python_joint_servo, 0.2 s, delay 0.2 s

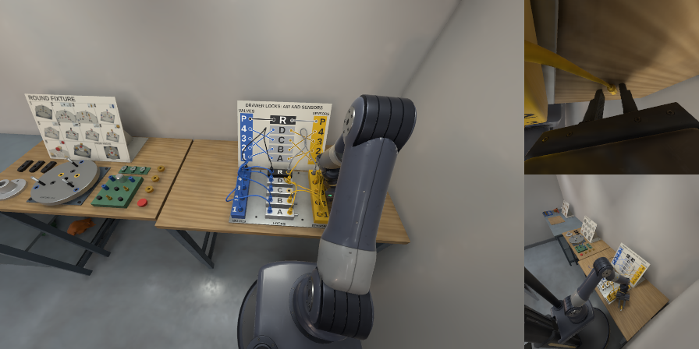R joints 8 48 94 -35 73 -30, 377 -164 18, -51 -48 -72, 69 -73 0, 30. Torso joints 502. Base. Camera 17 158 662, 63 4 -78, 6 -100 0
arm.servo_j([0.134, 0.841, 1.642, -0.602, 1.269, -0.523])
arm.gripper.move(0.030)
torso.move(0.502)
base.move(0.000, 0.000, 0.000)

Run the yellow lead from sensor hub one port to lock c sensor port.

arm.servo_j([0.133, 0.841, 1.639, -0.602, 1.272, -0.524])
arm.gripper.move(0.000)
